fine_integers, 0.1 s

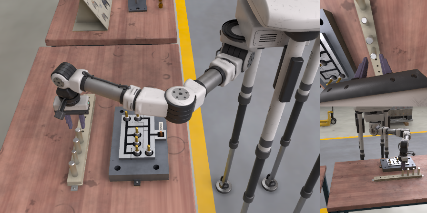R 822 154 964, 0 0 -100, 100 -4 0, 33. Base. Camera 582 1038 1895, -4 -71 -70, -100 7 -1
82188,15403,96426,22678,21693,26,3257,0,0,0

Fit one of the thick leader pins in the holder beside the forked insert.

82191,15404,94626,22691,21696,-3,3257,1,0,0
